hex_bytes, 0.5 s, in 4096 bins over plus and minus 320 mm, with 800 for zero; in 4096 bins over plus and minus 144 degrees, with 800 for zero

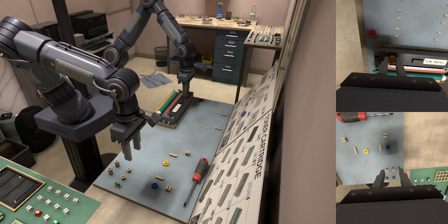R -117 469 497, 0 100 0, -42 0 -91, 40. L 81 551 1004, 0 100 -1, -41 0 -91, 20. Base. Camera 636, -1 55 83, 100 2 0

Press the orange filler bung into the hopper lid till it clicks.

7FE7FF7FE800800800A267FF8047EE800800800ADD800800800
